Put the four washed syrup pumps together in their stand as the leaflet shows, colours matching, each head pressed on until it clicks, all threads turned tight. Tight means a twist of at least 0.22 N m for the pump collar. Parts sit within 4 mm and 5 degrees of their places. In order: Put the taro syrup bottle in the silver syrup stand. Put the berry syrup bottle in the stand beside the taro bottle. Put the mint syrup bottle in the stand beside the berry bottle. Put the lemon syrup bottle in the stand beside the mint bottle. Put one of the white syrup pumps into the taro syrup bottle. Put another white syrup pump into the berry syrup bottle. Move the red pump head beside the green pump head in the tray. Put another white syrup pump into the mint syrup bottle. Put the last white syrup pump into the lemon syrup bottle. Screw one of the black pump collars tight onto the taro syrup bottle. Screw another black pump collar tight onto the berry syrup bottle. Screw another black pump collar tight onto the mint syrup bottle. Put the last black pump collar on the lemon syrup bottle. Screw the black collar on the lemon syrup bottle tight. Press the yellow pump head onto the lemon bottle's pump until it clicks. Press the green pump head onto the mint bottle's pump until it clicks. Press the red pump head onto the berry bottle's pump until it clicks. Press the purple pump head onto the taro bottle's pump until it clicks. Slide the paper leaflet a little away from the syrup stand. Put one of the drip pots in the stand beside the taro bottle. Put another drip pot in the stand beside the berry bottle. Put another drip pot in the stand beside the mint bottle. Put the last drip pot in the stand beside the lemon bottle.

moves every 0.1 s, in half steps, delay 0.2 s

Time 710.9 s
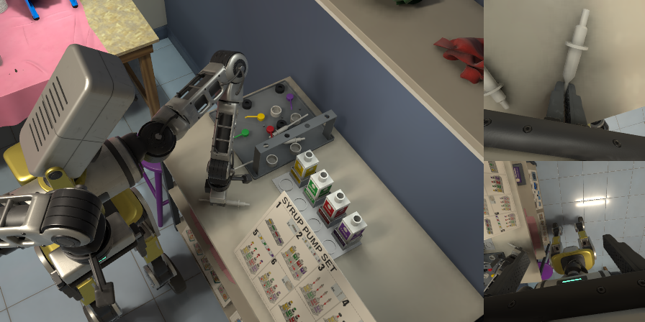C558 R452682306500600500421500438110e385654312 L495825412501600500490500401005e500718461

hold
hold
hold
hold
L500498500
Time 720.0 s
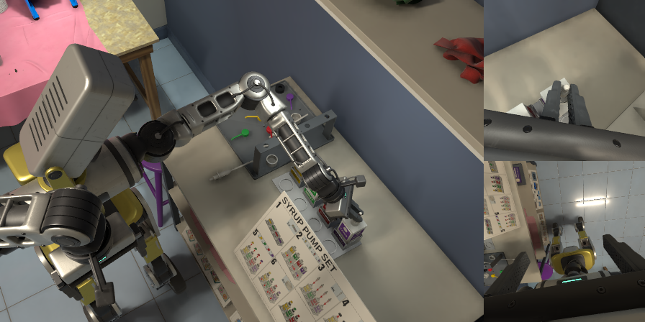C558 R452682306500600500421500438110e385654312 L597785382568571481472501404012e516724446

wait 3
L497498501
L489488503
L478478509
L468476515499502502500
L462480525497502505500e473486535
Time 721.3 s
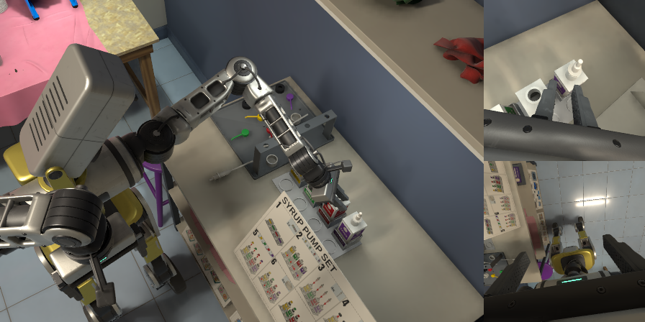C558 R452683306500600500421500438110e385653312 L583781392564574479472497404023e505719457

L389536566504474531500
L383538557509472531500
L379538550510468532500e462482516
L377536547513466531500e469486513
L375536546513466531500e473484509
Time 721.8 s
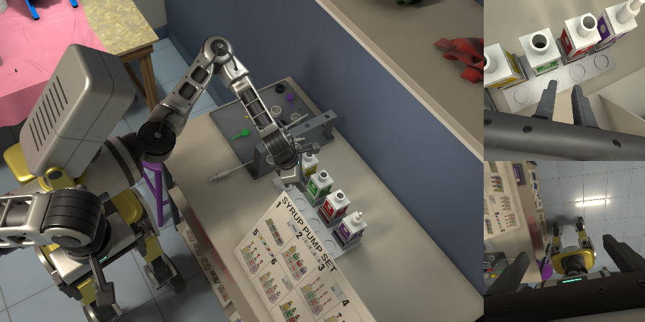C558 R452682306500600500421500438110e385654312 L555789410545589491492494401023e490711467

L374534543514466530500e479482505
L375534541514464530500e485484503
L375536541514464530500e490486502
L375536541514466530500e494488499
L387534536513470527500e501492498
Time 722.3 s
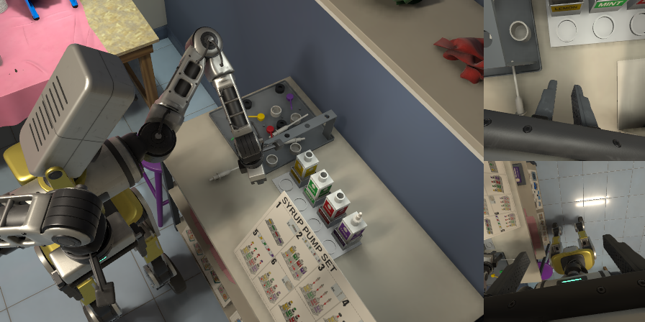C558 R452683306500600500421500438110e385654312 L522798421519598512523507403023e482707469

L405534532510474523500e505498498
L429530524507480517500
L450528519506488510500
L471528512504494505500
L487528507
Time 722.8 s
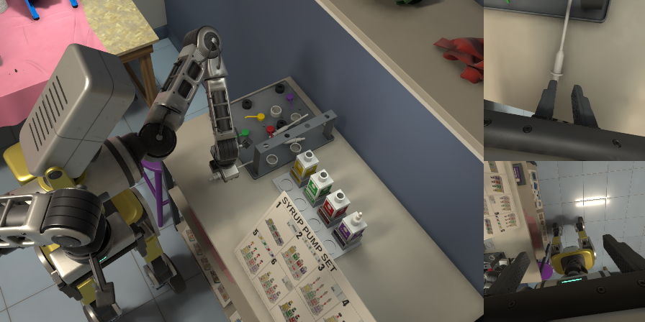C558 R452683306500600500421500438110e385654312 L495807430493597523543524413023e482706469

L498518504
hold
hold
hold
L496516503500500500505
L495532506
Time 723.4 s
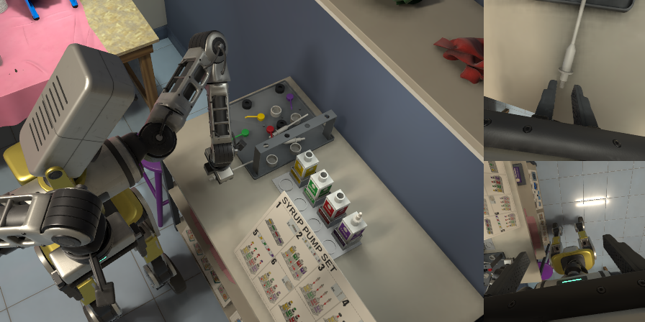C558 R452682306500600500421500438110e385654312 L491812432490596524545526415023e486707468

L494540508
L494542511
L495536509
L496526507
L498514504
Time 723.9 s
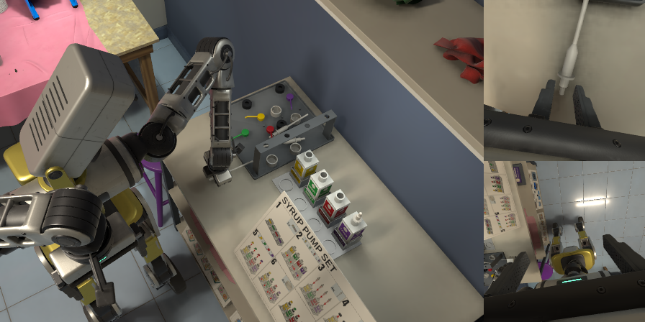C558 R452682306500600500421500438110e385654312 L490820434490596524545526415028e491711466

hold
hold
hold
L500500500500502500472
hold
hold
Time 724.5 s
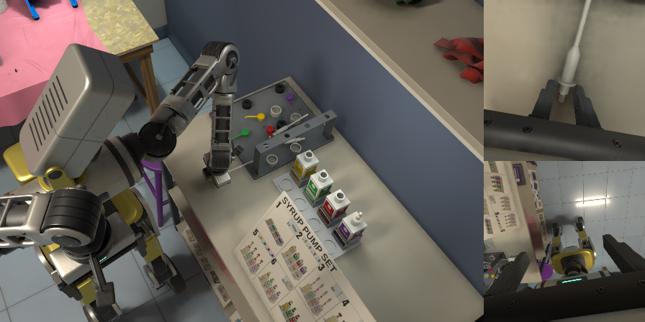C558 R452683306500600500421500438110e385654312 L489824435490596525545526415028e494713465

hold
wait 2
L500490500499500502500
L498476499
L489460499502502514500
L476446494504510536500
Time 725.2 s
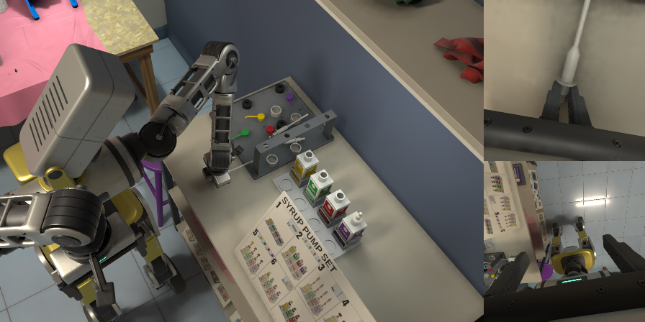C558 R452683306500600500421500438110e385654312 L489823435490597524544526414013e493712465

L476440485507526548500
L493444478507542547500
L519448481508554536500e538524479
L548452486510564523500e537528481
L568454490511568513500
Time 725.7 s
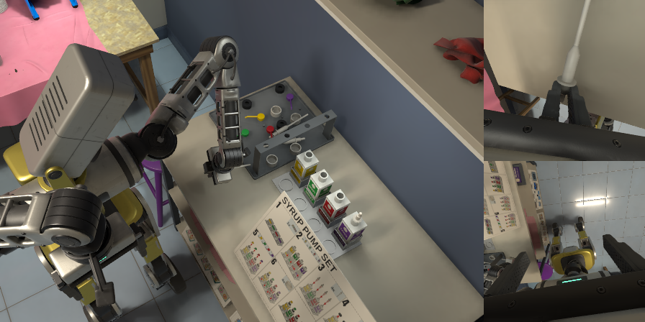C558 R452683306500600500421500438110e385654312 L486809432468589532519539410013e494708464

L582456493512570506500
L590458495514570503500
L594458497515570501500
L597456496516570499500
L598454494517570498500
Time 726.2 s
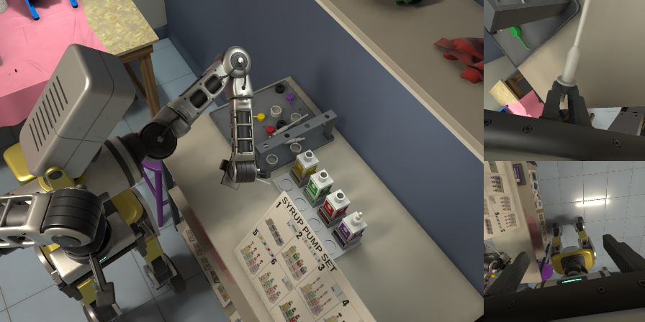C558 R452682306500600500421500438110e385654312 L503797430485581557460547421013e503714458

L598454492517570498500
L598452492520570497500
L598448490524568497500e498498504
L594444488530566495500
L590442483532564494500
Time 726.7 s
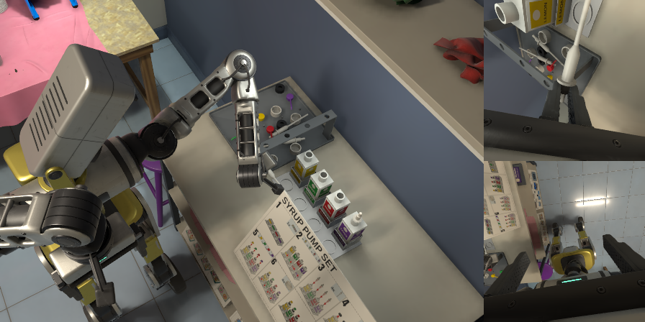C558 R452683306500600500421500438110e385654312 L529785428526571565424556469013e506714456

L584440481538560492500
L580440476542558493500
L576440470545556492500
L571440467546554490500
L568442463547552488500
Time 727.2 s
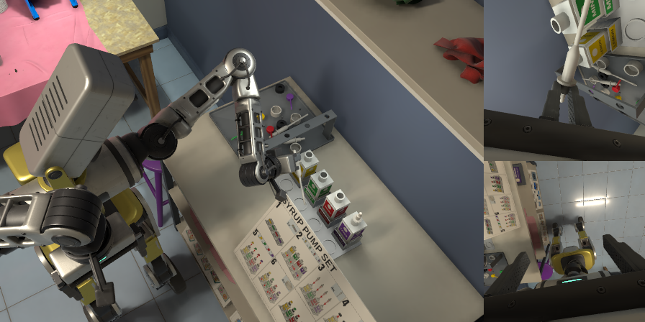C558 R452683306500600500421500438110e385654312 L553769423565549558426559532013e506712456

L564446459549550487500
L561448455549550487500
L561450453549550487500
L560454450549550487500e489484503
L557464451548546486500
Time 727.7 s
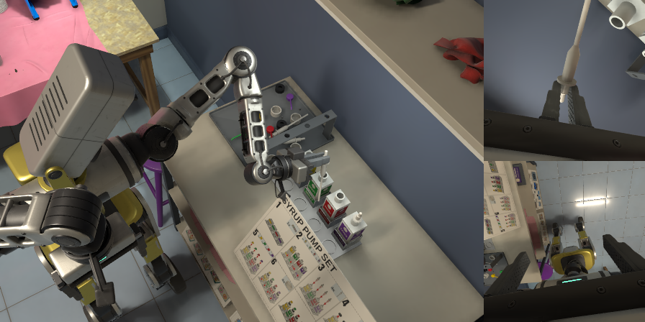C558 R452683306500600500421500438110e385654312 L571754413591519536459539583013e506709455

L552472455545544487500
L538490466534534491500
L518512482518518496500
L505520494
hold
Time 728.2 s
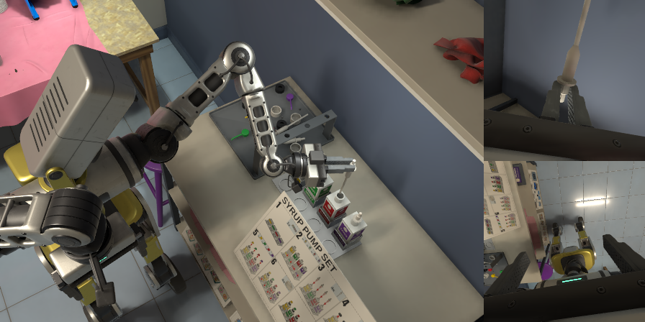C558 R452682306500600500421500438110e385654312 L585746401600500501499502600013e504705455

L500504500500500500500
hold
hold
L501516503
L501534503499500497500
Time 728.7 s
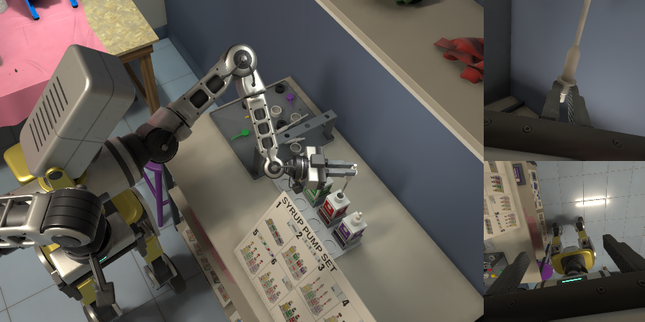C558 R452683306500600500421500438110e385654312 L586748400600500498502500600013e506706454

L502554501
L500568500
L500572500
L500568500
L500554500
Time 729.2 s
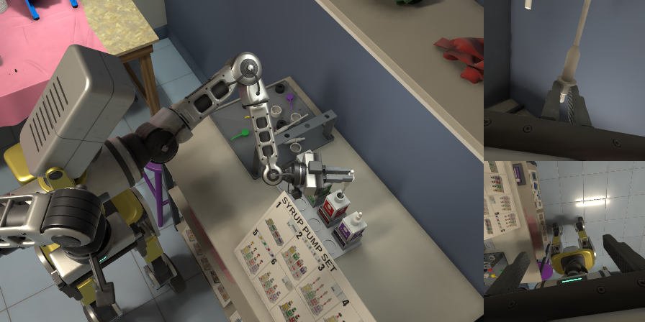C558 R452683306500600500421500438110e385654312 L586759401600499498502500600013e510712452

L500538500
L500520500
hold
hold
hold
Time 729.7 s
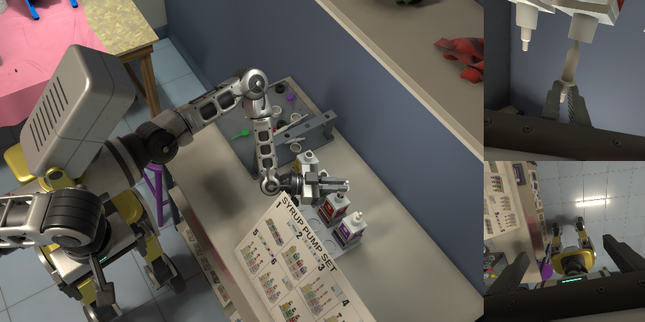C558 R452682306500600500421500438110e385654312 L586771401600499498502500600013e514720448

L500514500499500502500
L500528500
L498540499
L500544500
L500538500
L500528500
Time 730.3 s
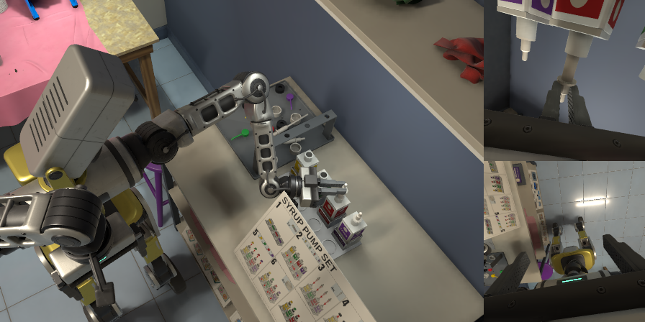C558 R452682306500600500421500438110e385654312 L586776401600499498502500600013e515723447

L500522500501500503500
L500518500
L500510500
L500504500
hold
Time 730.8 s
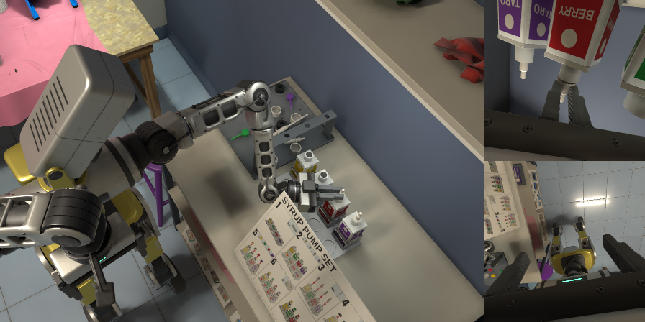C558 R452682306500600500421500438110e385654312 L586784401600500498502500600013e516728445

hold
L500502500500500500523
hold
L500502500
hold
hold
